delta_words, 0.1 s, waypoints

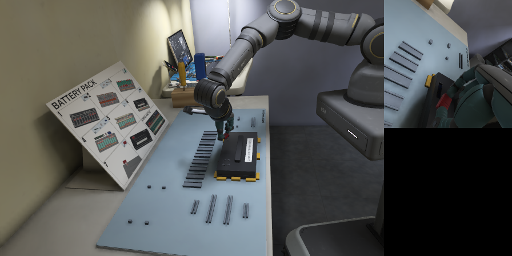R 54 425 766, -3 100 4, 52 -2 85, 11, tips 15 23 91, 14 55 92, 5 38 53. Base. Camera 481, -5 45 89, 99 12 0

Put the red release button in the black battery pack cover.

R left 8 down 1 near 88 ccw 13 tipleft 1 close 11t500506497i501493497m500500501 B500500500
